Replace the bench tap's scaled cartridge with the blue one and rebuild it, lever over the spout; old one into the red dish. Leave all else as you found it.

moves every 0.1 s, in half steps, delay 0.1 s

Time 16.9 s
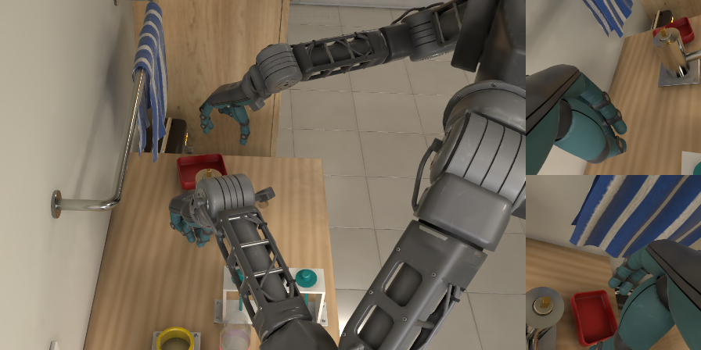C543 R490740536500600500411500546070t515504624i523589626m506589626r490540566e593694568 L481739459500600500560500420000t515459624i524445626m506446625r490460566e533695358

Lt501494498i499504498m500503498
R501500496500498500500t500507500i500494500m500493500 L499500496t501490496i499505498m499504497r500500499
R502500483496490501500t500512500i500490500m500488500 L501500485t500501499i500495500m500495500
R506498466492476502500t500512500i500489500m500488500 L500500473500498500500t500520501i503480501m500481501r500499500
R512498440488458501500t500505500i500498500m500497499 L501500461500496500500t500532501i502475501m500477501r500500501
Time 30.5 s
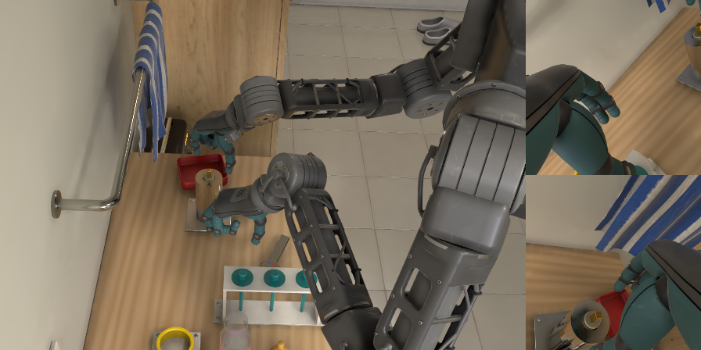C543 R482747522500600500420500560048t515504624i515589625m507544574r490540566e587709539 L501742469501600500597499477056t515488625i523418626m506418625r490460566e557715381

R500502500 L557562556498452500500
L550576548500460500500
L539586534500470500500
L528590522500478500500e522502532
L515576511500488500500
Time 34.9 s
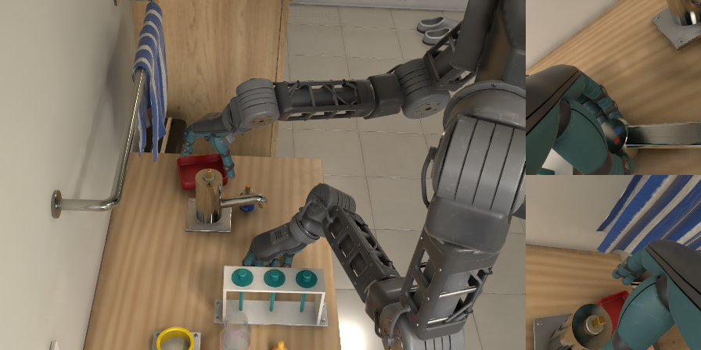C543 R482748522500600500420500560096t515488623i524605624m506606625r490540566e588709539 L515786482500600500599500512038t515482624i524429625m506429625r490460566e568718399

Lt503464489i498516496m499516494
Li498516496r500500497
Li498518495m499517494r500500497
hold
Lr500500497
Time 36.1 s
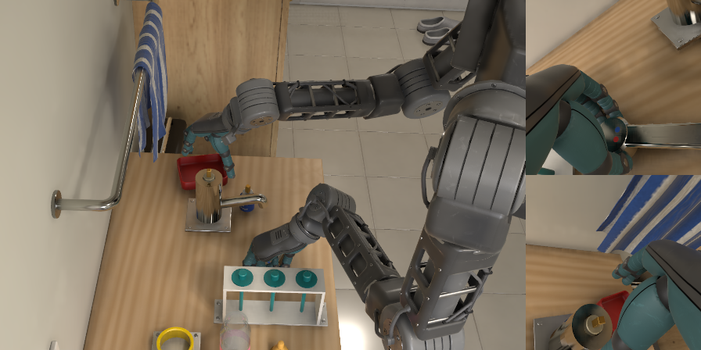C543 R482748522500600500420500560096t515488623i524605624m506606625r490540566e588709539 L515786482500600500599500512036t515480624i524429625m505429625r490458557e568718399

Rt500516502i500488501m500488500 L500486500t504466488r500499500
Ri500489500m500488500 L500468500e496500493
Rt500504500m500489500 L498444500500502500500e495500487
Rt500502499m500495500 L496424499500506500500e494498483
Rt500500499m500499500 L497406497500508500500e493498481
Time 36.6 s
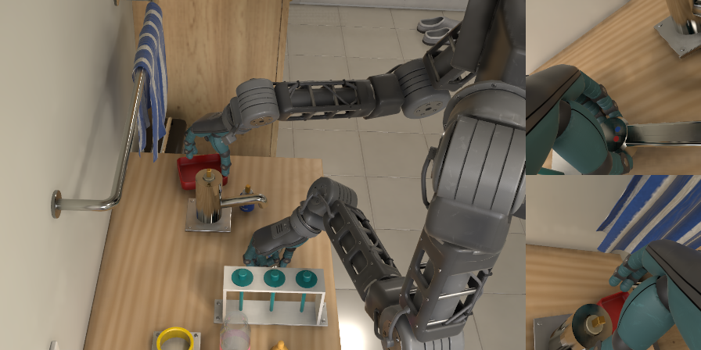C543 R482748522500600500420500560075t515502625i523592625m506592625r490540566e588709539 L515778482500600500599500511035t516479624i524429625m505429625r490457556e567718397

Rt500507500i500496501m500498500r500500499 L497396497500510500500
Rt500502500i500499500m500499500r500499500 L495392497500512500500
Rt500500501i500498500m500498500r500499500 L493392496500514500500
Rt500498500r500500501 L481400480500520500500
L466416463498530500500e458490452
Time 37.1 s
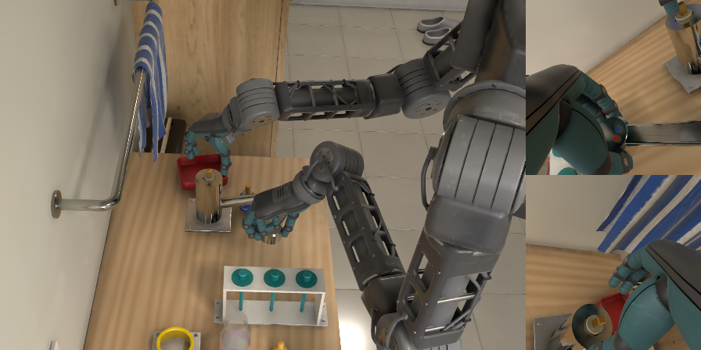C543 R482748522500600500420500560070t515505625i523590625m506590625r490540566e588709539 L514751481500600500600500500035t516479624i524429625m505429625r490457556e564718392

L450444444498540500500e449480422
L441470432500546500500e447470399
L437488425500548500500e450456386
L436492423500550500500e450444384
L434494423500550500500e449430389
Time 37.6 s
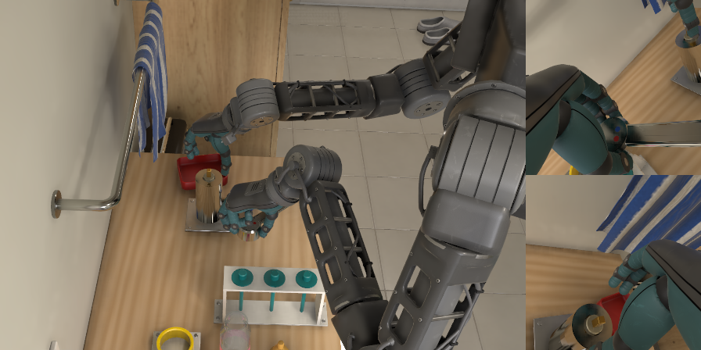C543 R482748522500600500420500560070t515504624i523590625m506589625r490540567e588709539 L500740465499600499593500463035t516479624i524429625m505429625r490457556e551709367

L436494423501548498500
L437494425501548498500
L438494430502546500500t502466489
L452496446500536500500
L468496462500522500500
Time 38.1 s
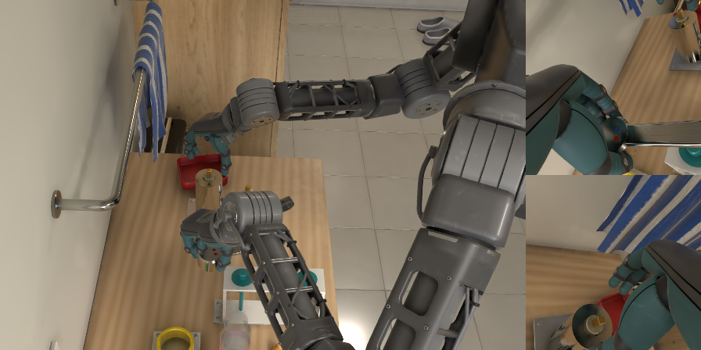C543 R482748522500600500420500560070t515504624i523590625m506589625r490540567e588709539 L483739445499600500569500427036t515479624i524429625m505429625r490457556e539687345

L486498483502510500500
L494500493
hold
hold
R500516500
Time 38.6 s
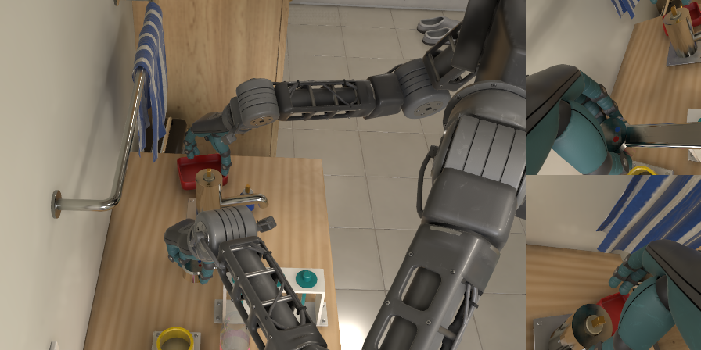C543 R482748522500600500420500560070t515504624i523590625m506589625r490540567e588709539 L480739442499600500563501423035t515479624i524429625m505429625r490457556e538684343

R502534500
R503552497
R501560498
R500552500
R500536502
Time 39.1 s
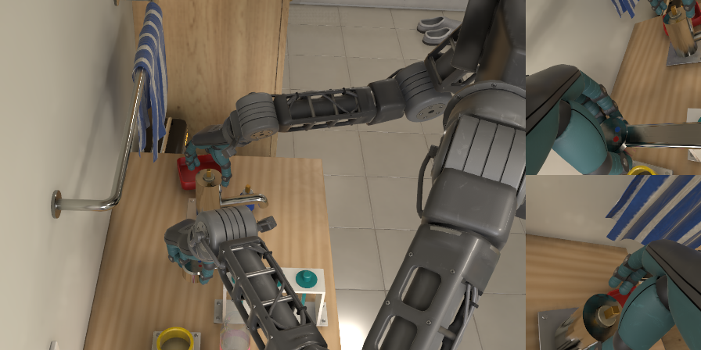C543 R482759522500600500420500560070t515504624i523590625m506589625r490540567e589710537 L481739442499600500563501423036t515479624i524429625m505429625r490457556e538684343

R500516500500500500500
R500506500
hold
Rt500505500i500495500m500495500
hold
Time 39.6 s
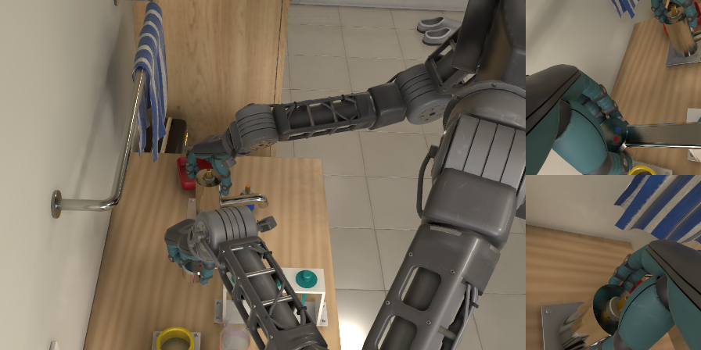C543 R482762522500600500420500560069t515505624i523589625m506588625r490540567e589710537 L481739442499600500563501423036t515479624i524429625m505429625r490457556e538684343

Rt500505500i500495500m500495500
Rt500504500i500495500m500495500
Rt500504500i500495500m500495500
Rt500504500i500495500m500495500
Rt500504500i500495500m500500499
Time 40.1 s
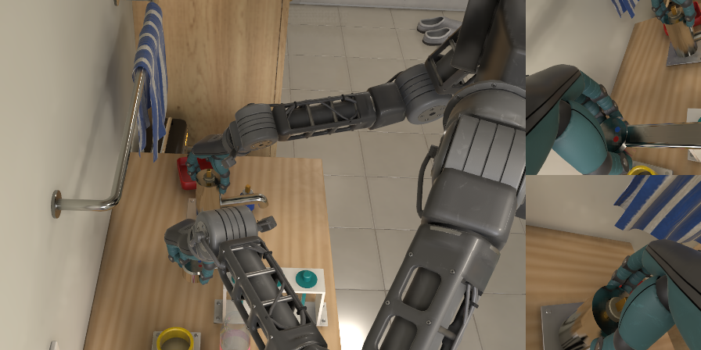C543 R482762522500600500420500560055t515512624i523581625m506581626r490540567e589710537 L481739442499600500563501423036t515479624i524429625m505429625r490457556e538684343

Rt499500500i500499500m500499500
Rt500508499i500496500m500495499r500500498
Rt501517498i499492499m500490498r500500497
Rt502523496i499488498m500488497r500500497
Rr500500497
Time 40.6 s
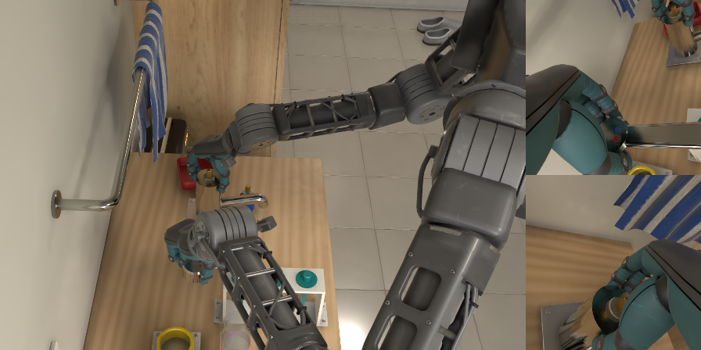C543 R482762522500600500420500560051t515514624i524580625m506580625r490540564e589710537 L481739442499600500563501423036t515479624i524429625m505429625r490457556e538684343

Rt502523496i499487498m500487497r500500497 Li497519495m501516495
Rr500500497
Rr500500497
R500496500r500501497
R500486500
R500468500r500501498
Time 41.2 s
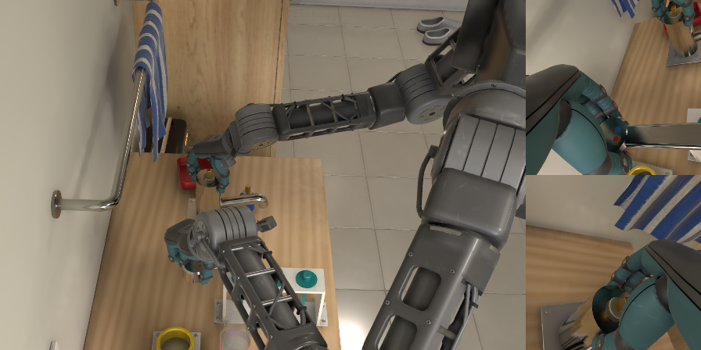C543 R482761522500600500420500560051t515514624i524580625m506580625r490541559e589710537 L481739442499600500563501423036t515479624i523429626m506429626r490457556e538684343

R500442500
R503424503500502500500r500501498e492490520
R521434526500512500500e502490534
R542456554500524500500e523496538
R560492572500530498500
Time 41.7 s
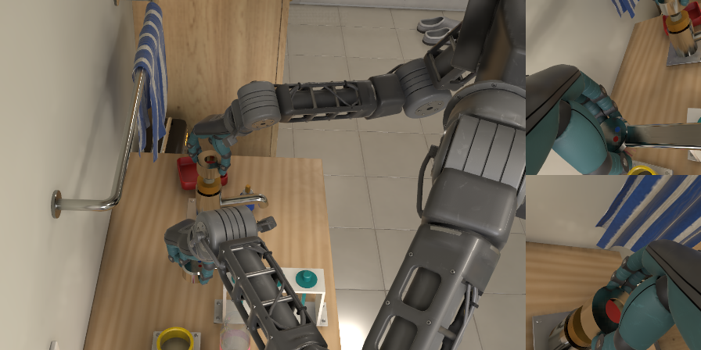C543 R485747525499600500424500564051t515514624i524579625m506580625r490542556e591709543 L480739442499600500563501423036t515479624i523429626m506429626r490457556e538684343

R564516579500534498500
R567530583501536498500
R567534583502536500500
R564544577500536500500
R558558571500534500500e545504510 Lt504466489i498520494
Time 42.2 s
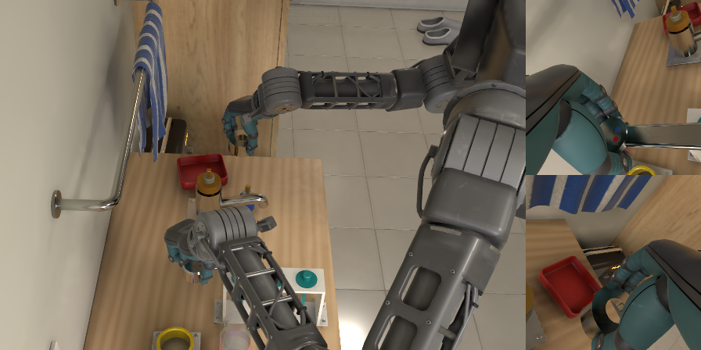C543 R502752546500600500447500585051t515514624i524579625m506580625r490542556e606711547 L481739442499600500563501423036t515479624i523429626m506429626r490457556e538684343

R541578550502530500500e526506498
R526594531502524500500e508508484
R511600510500520500500e494510473
R505594503500514500500
R500570500500508500500
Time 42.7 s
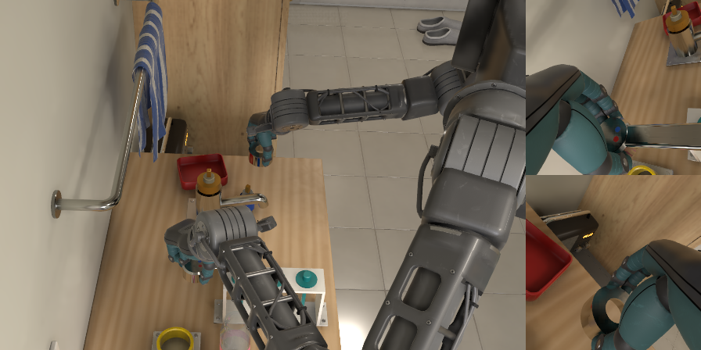C543 R510774555500600500468500595051t515514624i524579625m506580625r490542556e608713543 L481739442499600500563500423036t515479624i524429626m507429626r490457556e538684343

R500546498500504500500
R498530499
R500524500
hold
R500504500
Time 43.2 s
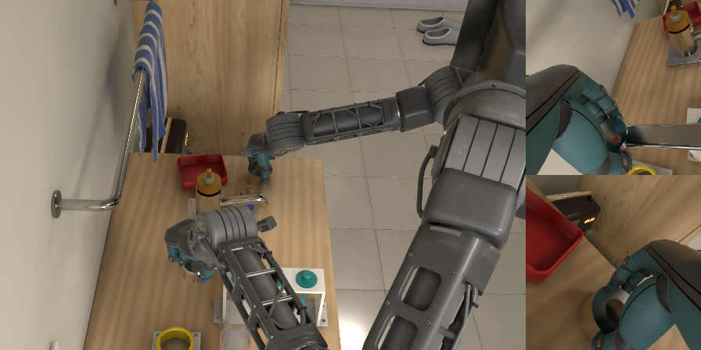C543 R510785555500600500471500596051t515514624i524579625m506580625r490542556e606713541 L481739442499600500563501423036t515479624i524429626m507429626r490457556e538684343

hold
hold
Rt501518497i499491499m500491498r500501500 Lt505466489
R502500500t500506500i500497500m500497500r500501500
Rt500499500i500501500m500501500r500499500
R500498500t500497500i500503500m500503500r500499500
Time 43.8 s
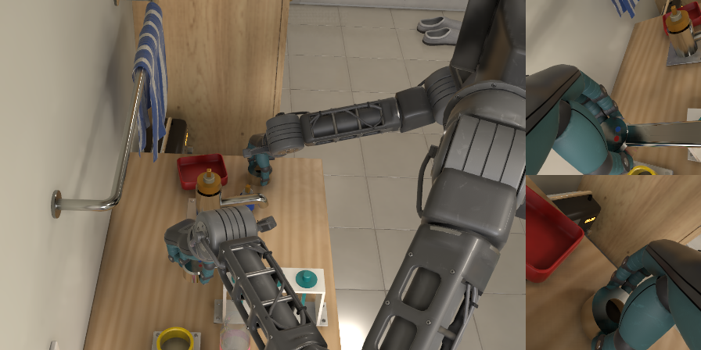C543 R510784555500600500471500596053t515512624i524580625m506581625r490543556e606713541 L481739442499600500563501423036t516480624i524429626m507429626r490457556e538684343

Rt500496500i500505500m500505500
R500494500t500491500i500510500m500510500r500499504
R500482500i500507500m500507500r500499505
R500466500500502500500t500499500i499500500m500499500r500499505
R498438500500506500500t500503500i500496500m500496500r500499506
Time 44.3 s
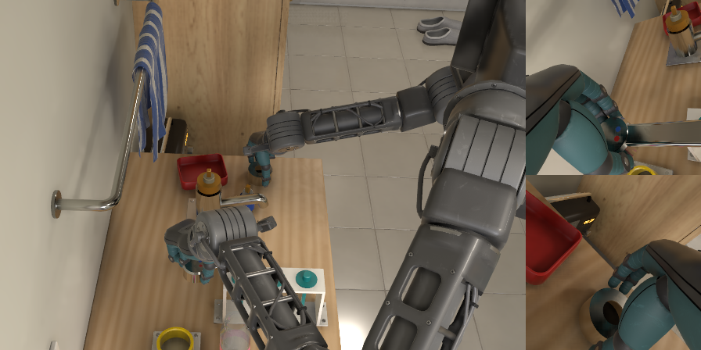C543 R510781555500600500471500596070t515504624i524589625m506589625r490541561e606713541 L481739442499600500563501423036t516480624i524429626m507429626r490457556e538684343

R498412500500510500500t500504500e503496512
R498398500500514500500e495494512
R495396497500518500500r500500502e482496504
R482402477500522500500r500500501e459498485
R466414459502526500500e434496466
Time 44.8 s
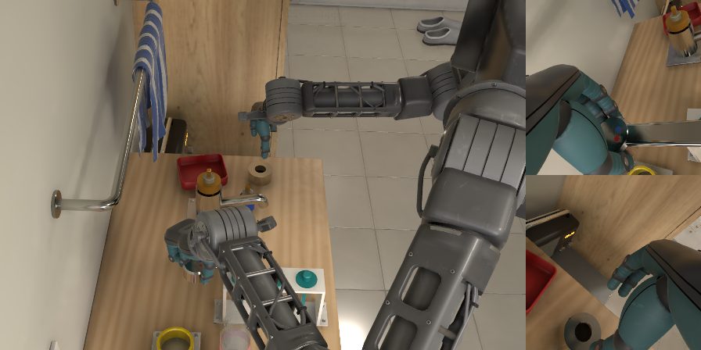C543 R508756554500600500484500599063t515508624i524585625m506586625r490540566e604712542 L481739442499600500563500423036t516480624i524429626m507429626r490457556e538684343

R448442438502528500500e414492449
R437468426500530498500
R434486419500530498500
R431492416500528500500e403466437
R433496417500526500500e404452459
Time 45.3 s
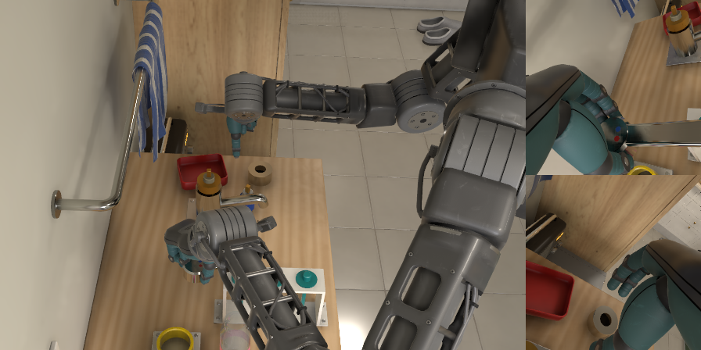C543 R493747535500600500511500599063t515508624i524585625m506586625r490540566e580708526 L481739442499600500563500423036t516480624i524429626m507429626r490457556e538684343

R437496425500524500500e407442473
R452496444500518500500e427448478
R468498462500512500500e453462484
R488500482500506500500e478482495 L500500500500502498500
hold
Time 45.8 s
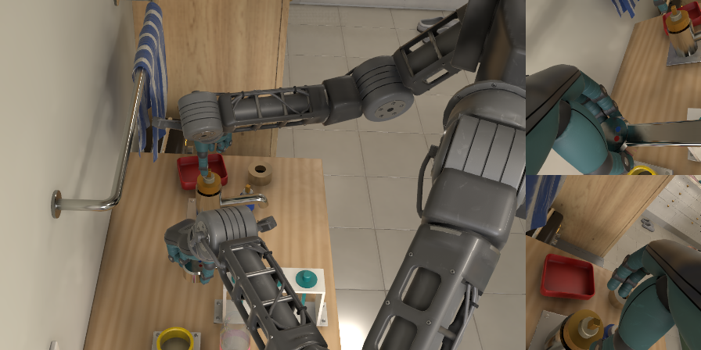C543 R482747522501600500525500597063t515508624i524585625m506586625r490540566e563697521 L481739442500600500563500422036t516480624i524429626m507429626r490457556e538684343

L500498500500500500500
Lt502466489
hold
hold
hold
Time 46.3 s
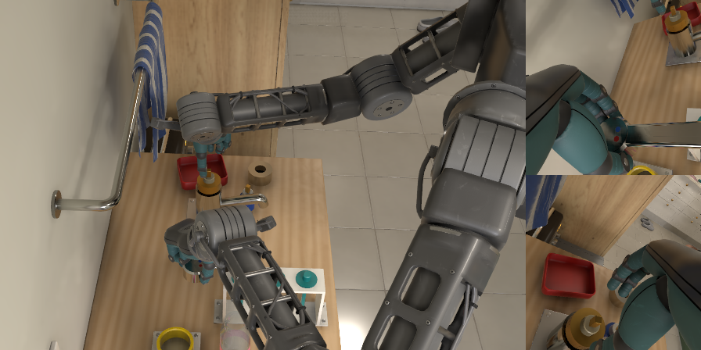C543 R482747522501600500525500597063t515508624i524585625m506586625r490540566e563697522 L481739442500600500563500422036t515480624i524429626m507429626r490457556e538684343

R499500502
hold
hold
hold
R502518500e501498504
